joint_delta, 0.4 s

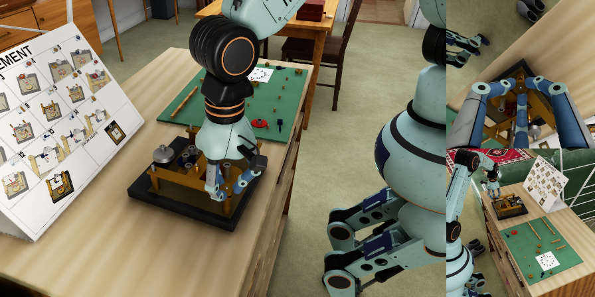R joints -45 32 92 -5 50 29, 368 386 89, -2 2 -100, 95 32 -1, 18, tips 0 -17 145, 15 7 145, -13 10 145. Torso joints 268. Base. Camera 240 786 500, 25 -75 -61, -95 -31 -1

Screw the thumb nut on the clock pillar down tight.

R498497505497495661496t501525485i468485476m523474478 B500500500
